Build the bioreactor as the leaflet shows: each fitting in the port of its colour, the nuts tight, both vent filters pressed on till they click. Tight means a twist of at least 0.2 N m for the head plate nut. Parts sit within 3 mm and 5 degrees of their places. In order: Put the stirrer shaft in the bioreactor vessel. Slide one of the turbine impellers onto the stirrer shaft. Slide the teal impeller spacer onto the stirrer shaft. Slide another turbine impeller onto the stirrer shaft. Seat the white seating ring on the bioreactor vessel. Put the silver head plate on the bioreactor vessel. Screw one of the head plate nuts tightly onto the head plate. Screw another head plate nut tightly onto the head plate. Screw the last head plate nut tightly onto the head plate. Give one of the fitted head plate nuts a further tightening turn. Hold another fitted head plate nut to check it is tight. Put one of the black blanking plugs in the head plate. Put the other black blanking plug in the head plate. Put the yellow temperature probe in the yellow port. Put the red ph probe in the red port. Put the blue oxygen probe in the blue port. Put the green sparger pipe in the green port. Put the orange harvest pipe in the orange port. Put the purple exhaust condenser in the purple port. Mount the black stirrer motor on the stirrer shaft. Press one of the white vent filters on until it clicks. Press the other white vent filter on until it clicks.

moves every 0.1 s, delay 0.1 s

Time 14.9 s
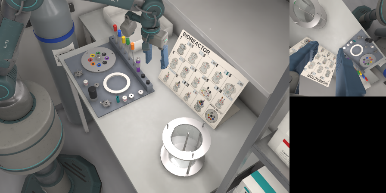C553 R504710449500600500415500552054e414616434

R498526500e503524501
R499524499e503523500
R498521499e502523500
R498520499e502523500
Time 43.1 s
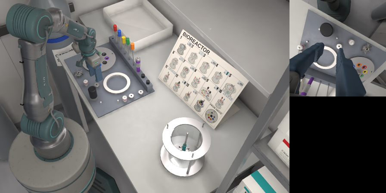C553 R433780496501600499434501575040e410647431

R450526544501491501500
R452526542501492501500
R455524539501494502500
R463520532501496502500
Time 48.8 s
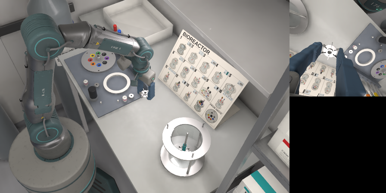C553 R498759449500600501423499564045e424646414

R545483449
R544484448
R543484449
R540486452
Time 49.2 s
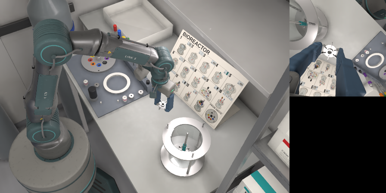C553 R516752429500600501424499565045e432648409

R535487456
R526491466
R517493478
R507496490
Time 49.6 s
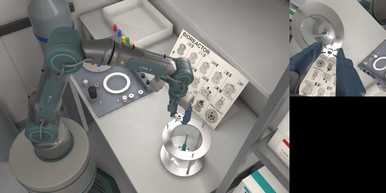C553 R530748411500600500424500565045e440651405

R502498496
R499499499500500500500
hold
hold
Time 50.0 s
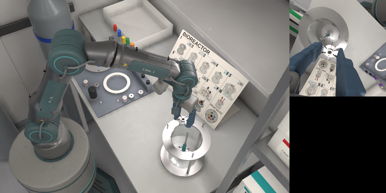C553 R532747408500600500424500565045e442652404

R502501493
R506504486500500499500
R510509477
R511511475
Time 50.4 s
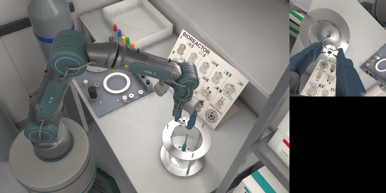C553 R533748406500600500424500565045e443652403

R507513481
R503514491
R499518498
R498523500
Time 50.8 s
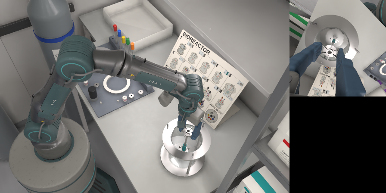C553 R537754399500600500424500565045e448655401

R499533500
R499540500
R498540500
R498532500
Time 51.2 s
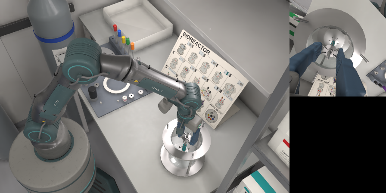C553 R537767399500600500424500565045e453657401

R498521500
R498513500
R499505500
hold
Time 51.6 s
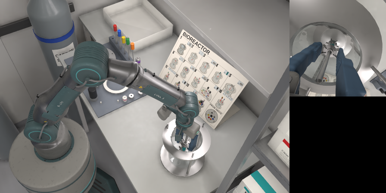C553 R537777399500600500424500565045e457660401

hold
R499499500501500500510
R499499500501500500507
hold
hold
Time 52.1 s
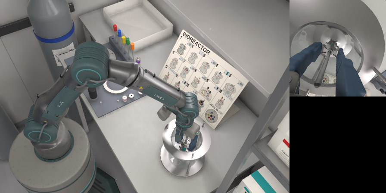C553 R537778399501600500424500565045e457660401

hold
hold
R498499499
R498491499
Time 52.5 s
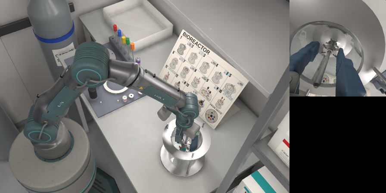C553 R537778399501600501424500565052e457660401

R497481500
R498465501
R498452501
R499446500
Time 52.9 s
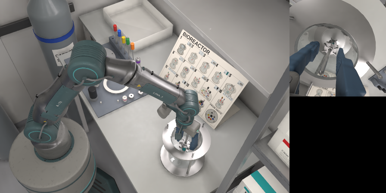C553 R537771399501600501424500565052e454658401

R498449500
R493460509
R484472521500499501500
R473487537500497502500
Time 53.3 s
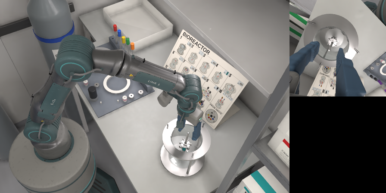C553 R536752400501600501424500565052e446654401

R465499549501495502500
R460511556502494503500
R458519556503493503500
R458525553503493504500
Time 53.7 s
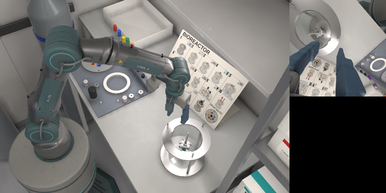C553 R524751418498600501420498560052e438650407

R458529551503493504500
R459532551503493504500
R459533552503494504500
R461533553503494504500
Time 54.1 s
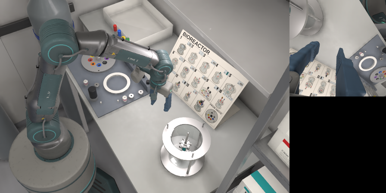C553 R508762440493600504415492552052e434649413

R462533553503493503500
R464533554503493504500
R465533555503493504500
R466533556503494504500
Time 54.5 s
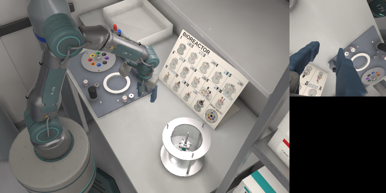C553 R493776461488599505411487544052e436651422

R466532556503494504500
R468530554503494503500
R471528551502495503500
R477522541502497502500
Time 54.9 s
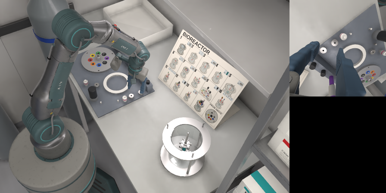C553 R480789484482598506408481536052e440658437

R485515528
R492508515
hold
hold
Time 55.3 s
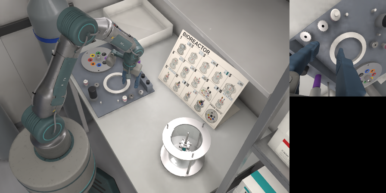C553 R474796496481598506408480533052e441662446

hold
R500508500500499500473
R500516500
R500520500
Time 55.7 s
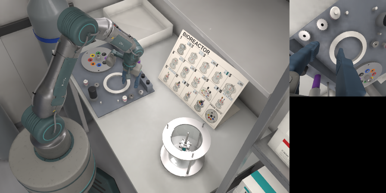C553 R474797497481598507408479532052e442663446

R500516500501500500500
R499509499
hold
hold
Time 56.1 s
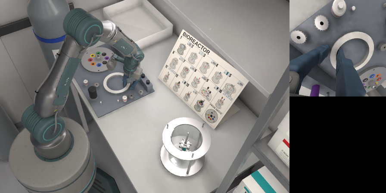C553 R474804497480598507408479532025e445667449

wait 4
R498499500
hold
hold
hold
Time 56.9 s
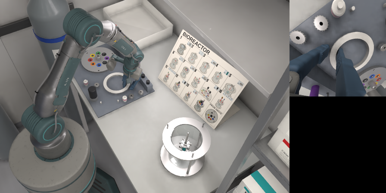C553 R474804497480598507408479532025e445666449

R499500499500500500483
hold
hold
R499499500
hold
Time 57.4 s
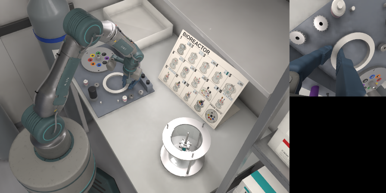C553 R474804497480598507408479532016e445667450

hold
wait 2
R501489497
R505479492
R514468479
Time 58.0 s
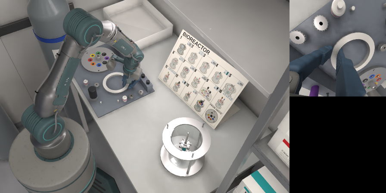C553 R474803497480598507408479532015e444666449

R523463467500501500500
R530460458
R534461453499502500500
R536463450499502500500
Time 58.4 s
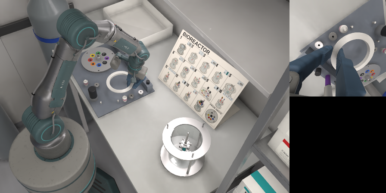C553 R482790485481598508408479533015e442659438

R537464449499502500500
R537464449
R537465449499502500500
R538466449
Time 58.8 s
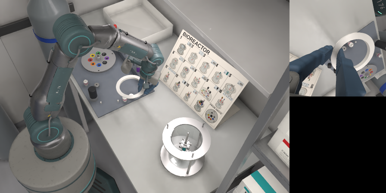C553 R497775465480598509409479535015e442654425

R539467450499502500500
R540467450
R541468450499502500500
R542469450
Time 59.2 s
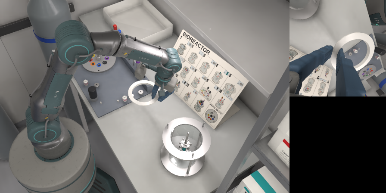C553 R513762445481598509410479537015e445654415

R543471450499502500500
R543475449
R542481446499502500500
R541488443
